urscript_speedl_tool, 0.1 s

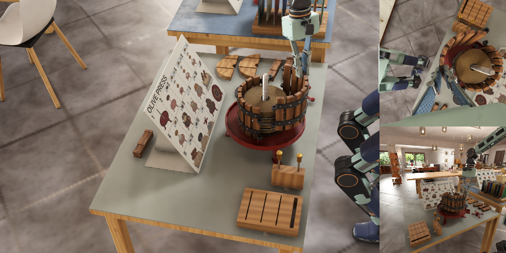R 264 998 1258, 6 98 -21, -91 -3 -41, 11. Base. Camera 1274, -6 69 72, 100 9 0

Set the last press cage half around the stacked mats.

speedl(in_tool([-0.011, -0.001, 0.053, 0.00, 0.00, 0.00]), a=5)
rq_move(255)
set_base([0.000, 0.000, 0.00])
